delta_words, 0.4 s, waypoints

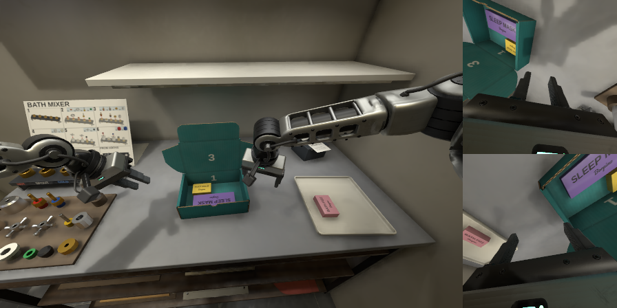R 97 380 350, 8 97 25, -94 -1 34, 92. L -279 360 317, 39 85 35, -88 45 -12, 36. Base. Head -8 38. Camera 1291, 0 62 79, 100 0 0

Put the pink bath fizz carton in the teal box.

R right 89 up 1 near 14 cw 26 L right 0 B500500500
